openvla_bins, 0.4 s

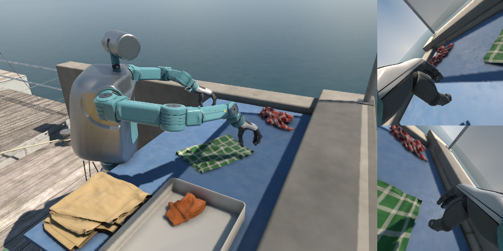R 282 82 1260, 9 88 46, 97 -19 17, 46, tips 15 16 124, 21 78 126, 4 77 125. L 115 -116 1586, 20 86 47, -97 25 -5, 45, tips 15 -17 124, 21 -77 125, 4 -77 125. Base. Camera 752, -3 -89 -46

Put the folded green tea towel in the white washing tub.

111 132 119 128 104 114 123 128 128 128 128 128 128 128 128 128 117 156 86 126 115 126 121 128 128 128 128 128 128 128 128 128 128 128 128
